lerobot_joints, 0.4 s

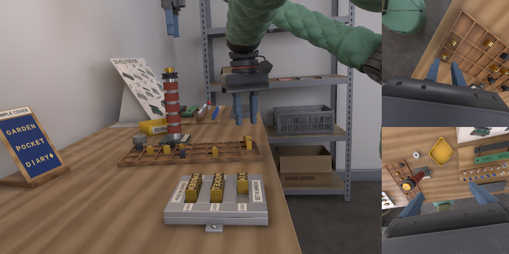R joints 129 42 -105 92 -62 100 -131, 766 -234 329, 0 0 -100, 0 -100 0, 110. L joints 114 35 -102 127 106 -80 16, 559 27 75, 1 1 -100, 95 30 1, 29. Torso joints 481. Camera 610 861 234, 11 -97 -20, -99 -10 -7
{"right_j1.pos": 128.7, "right_j2.pos": 42.0, "right_j3.pos": -105.4, "right_j4.pos": 92.3, "right_j5.pos": -61.8, "right_j6.pos": 100.0, "right_j7.pos": -131.1, "right_grip.pos": 100, "left_j1.pos": 114.2, "left_j2.pos": 34.7, "left_j3.pos": -102.3, "left_j4.pos": 126.7, "left_j5.pos": 106.4, "left_j6.pos": -80.3, "left_j7.pos": 16.1, "left_grip.pos": 26, "t1.pos": 481.2}

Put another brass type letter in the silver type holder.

{"right_j1.pos": 128.7, "right_j2.pos": 42.0, "right_j3.pos": -105.4, "right_j4.pos": 92.3, "right_j5.pos": -61.8, "right_j6.pos": 100.0, "right_j7.pos": -131.0, "right_grip.pos": 100, "left_j1.pos": 113.2, "left_j2.pos": 33.7, "left_j3.pos": -103.3, "left_j4.pos": 126.7, "left_j5.pos": 105.1, "left_j6.pos": -78.6, "left_j7.pos": 19.4, "left_grip.pos": 26, "t1.pos": 481.2}
